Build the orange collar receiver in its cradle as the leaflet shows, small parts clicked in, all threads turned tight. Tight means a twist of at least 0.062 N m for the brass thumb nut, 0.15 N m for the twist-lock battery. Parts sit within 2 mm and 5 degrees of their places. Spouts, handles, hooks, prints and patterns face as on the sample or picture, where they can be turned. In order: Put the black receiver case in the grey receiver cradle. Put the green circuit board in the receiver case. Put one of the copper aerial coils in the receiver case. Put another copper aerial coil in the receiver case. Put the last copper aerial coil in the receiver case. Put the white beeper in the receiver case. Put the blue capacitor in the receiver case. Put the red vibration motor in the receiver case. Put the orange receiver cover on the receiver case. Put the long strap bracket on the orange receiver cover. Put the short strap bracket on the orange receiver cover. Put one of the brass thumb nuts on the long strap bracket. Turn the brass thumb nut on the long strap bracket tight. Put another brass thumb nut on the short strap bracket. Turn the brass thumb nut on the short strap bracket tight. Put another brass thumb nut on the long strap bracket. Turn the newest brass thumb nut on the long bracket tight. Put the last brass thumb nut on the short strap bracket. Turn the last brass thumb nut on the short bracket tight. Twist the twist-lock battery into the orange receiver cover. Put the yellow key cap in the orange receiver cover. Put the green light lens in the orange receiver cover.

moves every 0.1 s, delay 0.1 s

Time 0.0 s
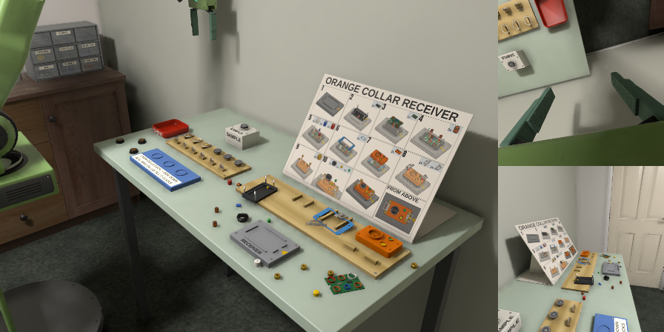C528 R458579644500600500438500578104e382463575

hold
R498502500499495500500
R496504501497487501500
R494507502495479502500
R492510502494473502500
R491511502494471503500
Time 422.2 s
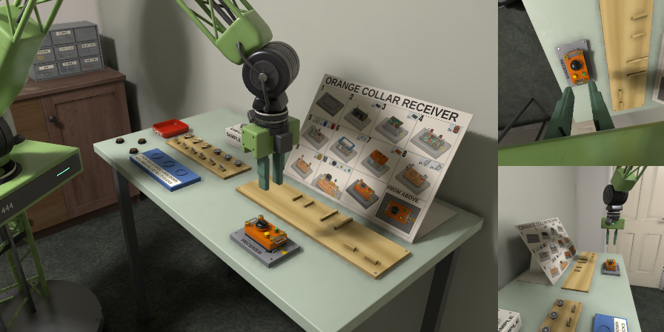C528 R508617441501600500578500562032e425480469

R489503506500500501540
R495505503500500501527
hold
R500501500
hold
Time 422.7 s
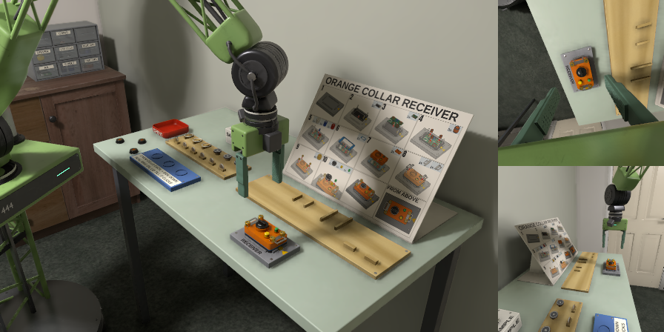C528 R503618443500600500578500562080e422478471

hold
hold
hold
hold
hold
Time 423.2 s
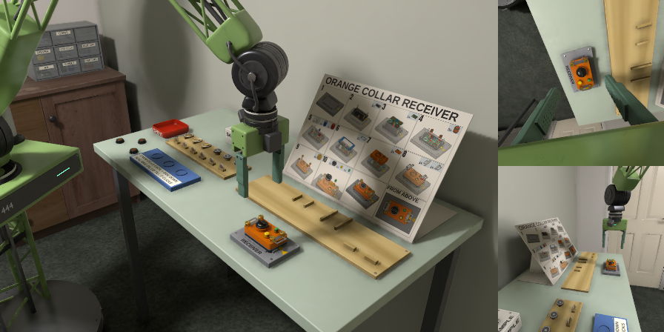C528 R503619443500600500578500562080e422478471

hold
hold
hold
hold
hold
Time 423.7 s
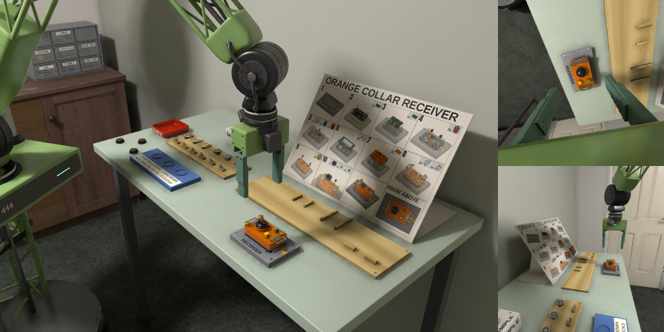C528 R503619443500600500578500562080e422478471

done
